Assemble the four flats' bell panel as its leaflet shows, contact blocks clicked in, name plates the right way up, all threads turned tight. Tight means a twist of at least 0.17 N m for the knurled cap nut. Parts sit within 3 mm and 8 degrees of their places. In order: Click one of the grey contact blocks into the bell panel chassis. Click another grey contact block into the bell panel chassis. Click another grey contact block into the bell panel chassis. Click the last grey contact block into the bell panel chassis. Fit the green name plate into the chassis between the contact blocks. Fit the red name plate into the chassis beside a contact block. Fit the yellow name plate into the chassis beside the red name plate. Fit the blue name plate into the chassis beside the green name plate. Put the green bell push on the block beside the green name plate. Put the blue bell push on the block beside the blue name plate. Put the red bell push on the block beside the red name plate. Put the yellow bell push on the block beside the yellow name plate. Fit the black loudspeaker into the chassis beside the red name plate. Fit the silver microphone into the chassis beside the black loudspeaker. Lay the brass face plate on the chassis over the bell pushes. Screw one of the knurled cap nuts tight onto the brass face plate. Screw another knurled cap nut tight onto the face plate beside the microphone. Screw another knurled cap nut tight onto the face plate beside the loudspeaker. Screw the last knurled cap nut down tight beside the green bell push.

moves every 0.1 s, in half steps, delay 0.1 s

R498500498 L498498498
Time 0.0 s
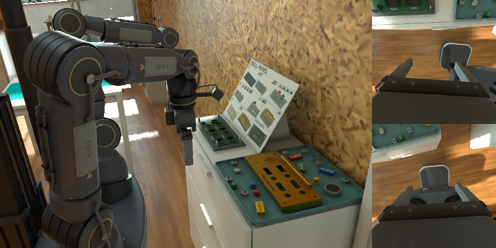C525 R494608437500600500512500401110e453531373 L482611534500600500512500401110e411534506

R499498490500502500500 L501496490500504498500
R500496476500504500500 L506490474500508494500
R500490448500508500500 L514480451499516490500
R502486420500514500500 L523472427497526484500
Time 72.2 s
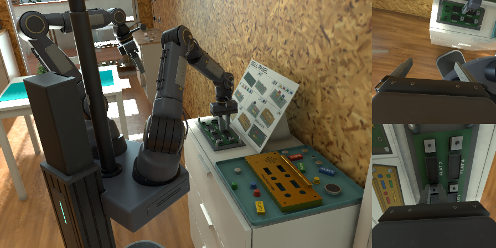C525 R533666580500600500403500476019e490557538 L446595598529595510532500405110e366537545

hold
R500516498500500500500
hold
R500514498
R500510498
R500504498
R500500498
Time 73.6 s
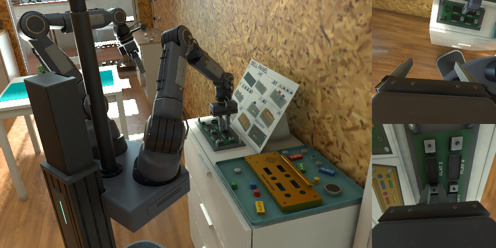C525 R533666580500600500403500476019e490557538 L446595598529595510532500405110e366537545

hold
hold
hold
hold
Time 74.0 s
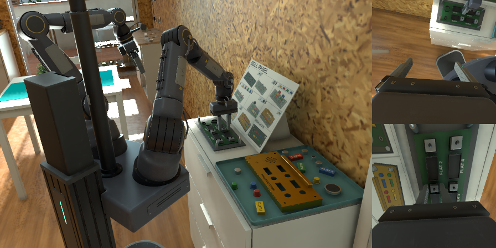C525 R533665580500600500403500476027e490556538 L446595598529595510532500405110e366537545

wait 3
R500484496
R501468492500494500507
R510452471502470500500
R520448445500444500500
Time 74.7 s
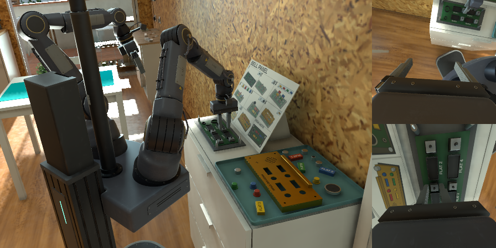C525 R533662580500600500403500475027e490555536 L446595598529595509532500405110e366537545

R530460420500430500500
R535476406500424500500
R539488401500424500500
R539494399498422500500
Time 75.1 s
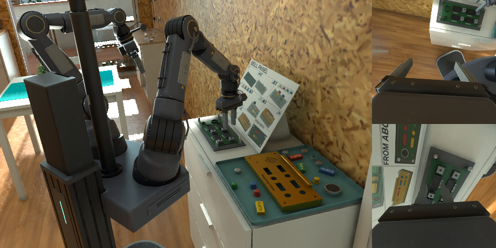C525 R539654565500600501424500435034e496545522 L446595598529595509532500405110e366537545

R541498401498422500500
R543498403500422500500
R549498403500422500500
R553498408500422500500
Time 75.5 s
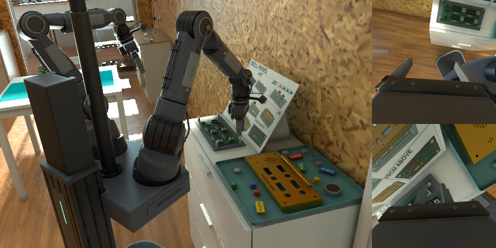C525 R547654545500600500470500405034e506540507 L446595598529595509532500405110e366537545

R559500410498422500500
R562500414498424500500
R568498419500422500500
R574498423500420500500
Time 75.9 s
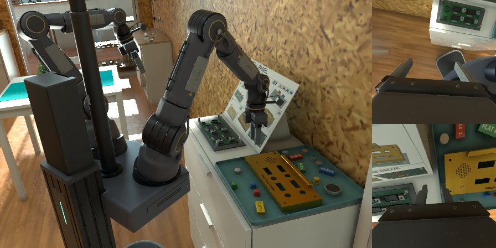C525 R559654527500600500524500403034e515540493 L446595598529595509532500405110e366537545

R579498430500422498500
R583500432500422498500
R583500436500422500500
R583502438498422500500
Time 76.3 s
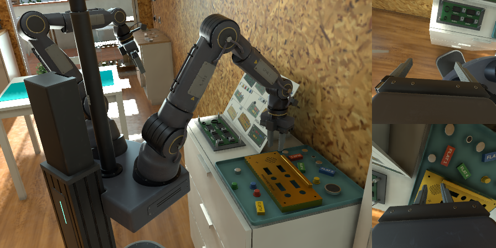C525 R578654510500600500576500436034e525545483 L446595598529595510532500405110e366537545

R570506449500434500500
R555508456500446498500
R536510469500462498500
R517510485500478498500
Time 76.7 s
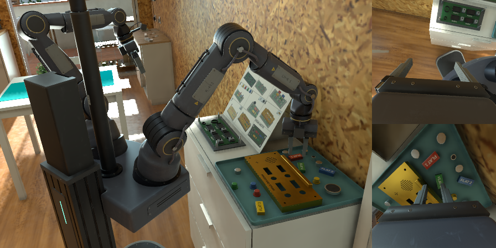C525 R590655501499600500596501471034e531549481 L446595598529595510532500405110e366537545

R504508496
R500502498
hold
hold
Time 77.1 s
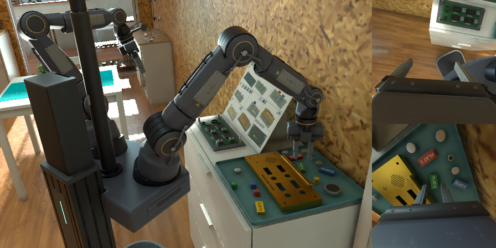C525 R593657499500600500598500480034e533551480 L446595598529595510532500405110e366537545

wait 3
R496498502
hold
R498498500
hold
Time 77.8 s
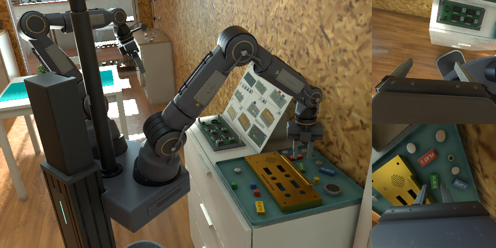C525 R593657500500600500598500480034e533551480 L446595598529595510532500405110e366537545

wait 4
R498510498
R498524498
R498538498
R500542498
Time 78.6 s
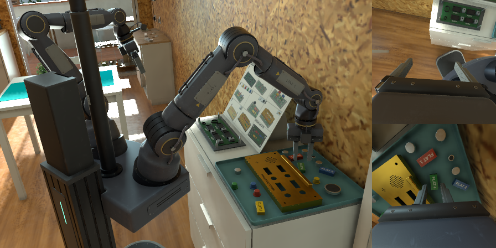C525 R593659499500600500598500480034e534552480 L446595598529595510532500405110e366537545

R498536498
R498522500
R498510500
hold
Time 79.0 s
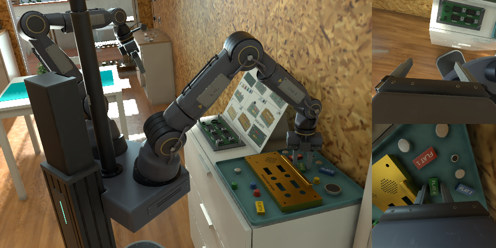C525 R593667499500600500598500480034e538555482 L446595598529595510532500405110e366537545

hold
R498498500500500500466
hold
hold
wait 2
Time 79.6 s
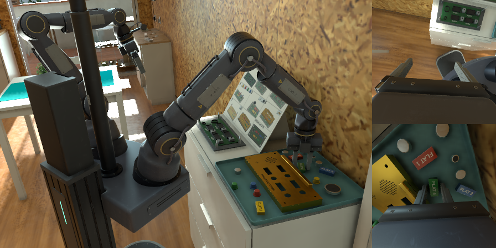C525 R593667499500600500598500480032e538555482 L446595598529595510532500405110e366537545

hold
hold
hold
R498480500
R496462502
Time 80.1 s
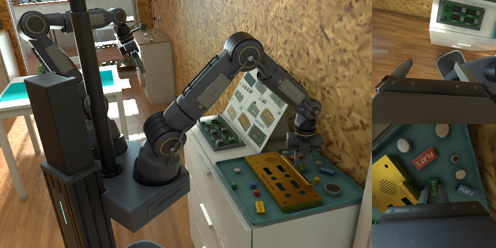C525 R593666499500600500598500480021e537555482 L446595598529595510532500405110e366537545

R479438511500494500500
R456428523500490500500
R427446539500486500500
R408478552500486500500
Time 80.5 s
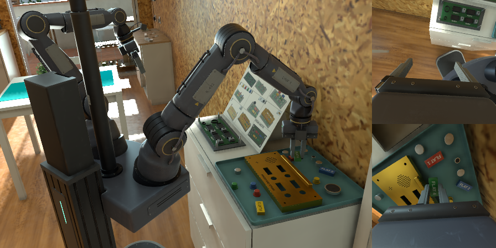C525 R588655503501600500599499485021e531549480 L446595597529595510532500405110e366537545

R399496561500486500500
R401498565500486502500
R401498569500486502500
R404498573500486500500
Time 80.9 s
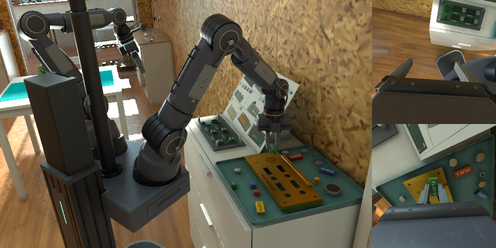C525 R567654515500600500600500495021e522542480 L446595598529595510532500405110e366537545

R410500576500486500500
R412500580500486500500
R418498582500486502500e483496543
R422498587502486502500e484498549
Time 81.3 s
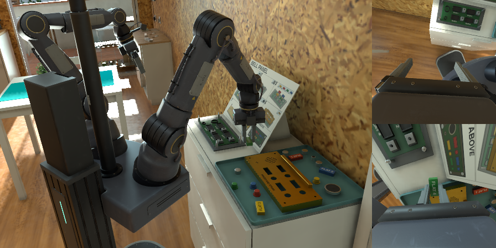C525 R549654531501600500600499505021e518540485 L446595598529595510532500405110e366537545

R427498591502486500500e488502553
R429500593500486500500
R431500593500488500500
R433502591502488500500
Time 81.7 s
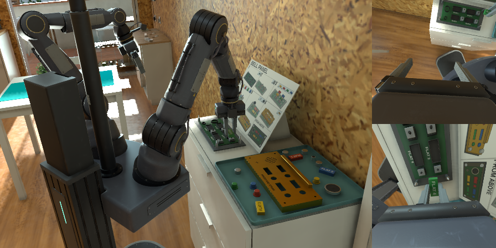C525 R534654550500600499599500515021e515541496 L446595598529595510532500405110e366537545

R442512578502488500500
R458524557500490500500
R475528534500492500500
R491524511
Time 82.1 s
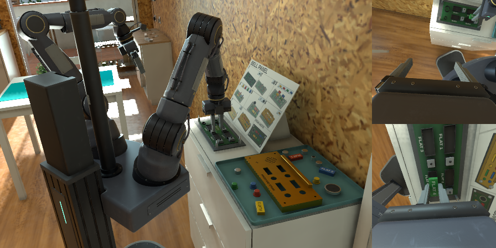C525 R524657565500600499598500522021e513544509 L446595598529595510532500405110e366537545

R498514500502498500500
hold
hold
hold
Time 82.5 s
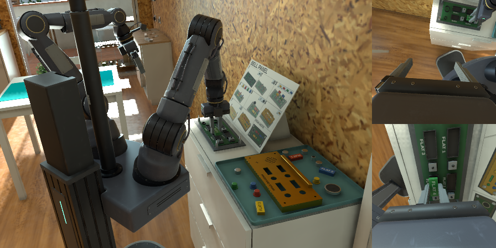C525 R523660566500600500597500524021e513546512 L446595598529595510532500405110e366537545

hold
hold
R500500498
hold
hold
R500498498
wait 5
R502508496497500488500
R504516494495500480500
R502516496497500482500
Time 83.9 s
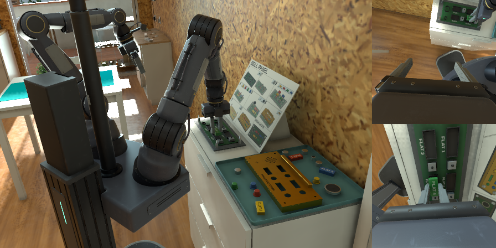C525 R524661566505600499597495524021e510545514 L446595598529595510532500405110e366537545

R500510496
R500506498
R498504498
R496502500
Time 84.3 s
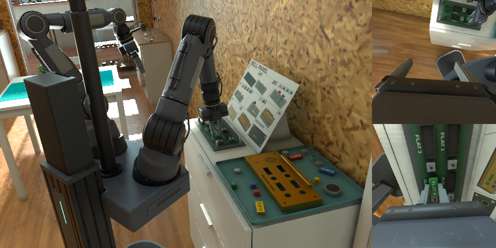C525 R524663565511599498597490523021e509546516 L446595598529595510532500405110e366537545

R492500501500500502500
R494502502501500512500
R498502500505500518500
R500504500505500516500
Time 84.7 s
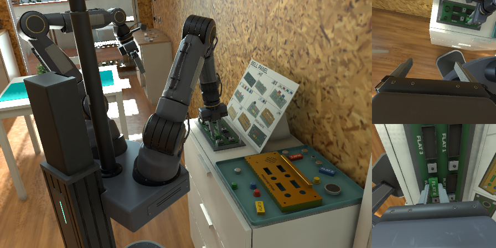C525 R523664566508600498597493523021e510546516 L446595598529595510532500405110e366537545

R500506498503500508500
hold
hold
hold
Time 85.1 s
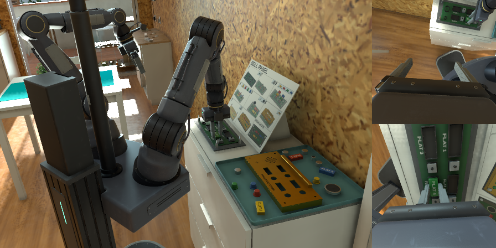C525 R523665566500600500597500523021e514547514 L446595598529595510532500405110e366537545

R500500498500500500510
R500500498500500500508
hold
hold
hold
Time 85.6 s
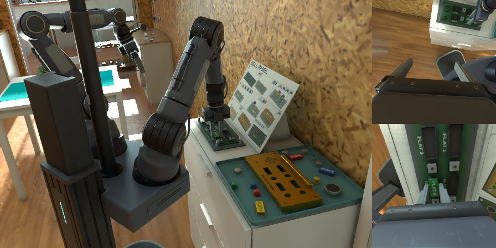C525 R523665566500600500597500524031e514548514 L446595598529595510532500405110e366537545

hold
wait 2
R500482498500502500500
R505468492500508500500
R522456470500522500500
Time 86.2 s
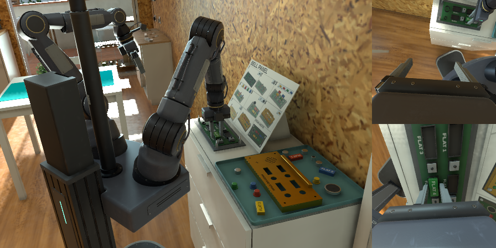C525 R524664566500600500597500523029e514547514 L446595598529595510532500405110e366537545

R544458443500536500504
R560466424500546500500
R566478417500548500500
R568488413500548500500
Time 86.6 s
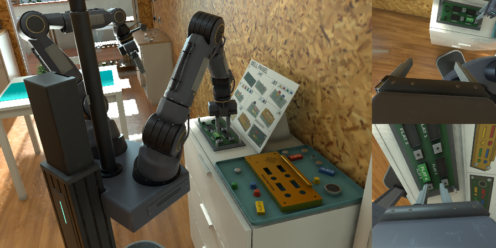C525 R531656556500600500600500501029e514542503 L446595598529595509532500405110e366537545

R571492411500548500500
R571494411500550500500
R568496413500548500500
R570498415500548500500
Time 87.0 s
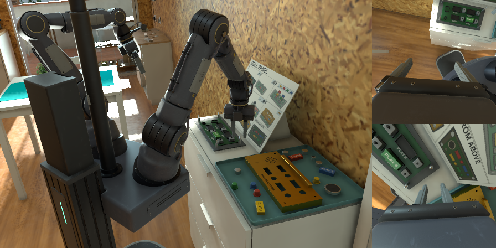C525 R546654538500600501594500466033e515540492 L446595598529595509532500405110e366537545

R572500415498548500500
R574500419498548500500
R580498420500550500500
R585498428500550500500
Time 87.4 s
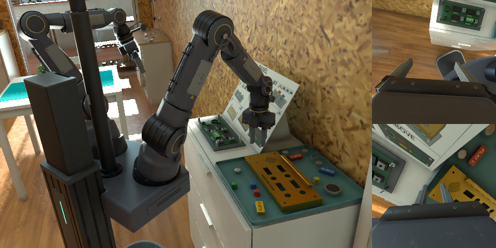C525 R563654519500600500574500433033e519541485 L446595598529595510532500405110e366537545

R589498440500548500500
R594500471500548498500
R590500506500544498500
R578504530498538500500
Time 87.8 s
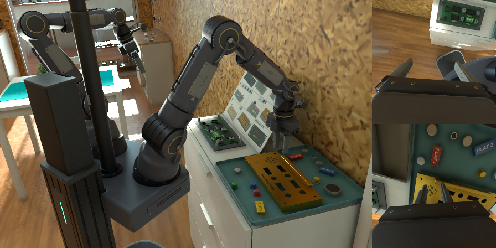C525 R579654510500600501551501414033e525544486 L446595597529595510532500405110e366537545

R560508536500532500500
R536512529500522498500
R517512515500514498500
R506508504
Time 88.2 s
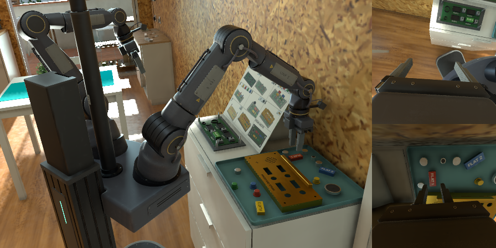C525 R592656516499600500530500404033e532552494 L446595598529595510532500405110e366537545

hold
hold
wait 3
R496498500
hold
